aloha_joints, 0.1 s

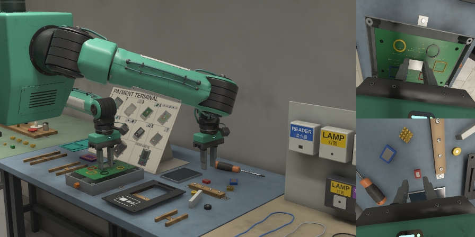R joints 67 43 -90 88 -106 73 -41, 614 -265 68, 0 1 -100, -100 4 0, 34. L joints 56 22 -94 115 54 -90 5, 370 9 63, 0 1 -100, -100 0 0, 31. Torso joints 785. Base. Camera -654 -1344 638, 70 68 -23, 70 -72 0
[0.974, 0.376, -1.640, 2.012, 0.946, -1.563, 0.087, 0.28, 1.175, 0.755, -1.572, 1.529, -1.857, 1.280, -0.712, 0.31, 0.785, 0.000, 0.000, 0.000]

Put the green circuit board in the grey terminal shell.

[0.974, 0.377, -1.640, 2.012, 0.946, -1.563, 0.086, 0.00, 1.159, 0.740, -1.580, 1.504, -1.871, 1.266, -0.718, 0.31, 0.785, 0.000, 0.000, 0.000]
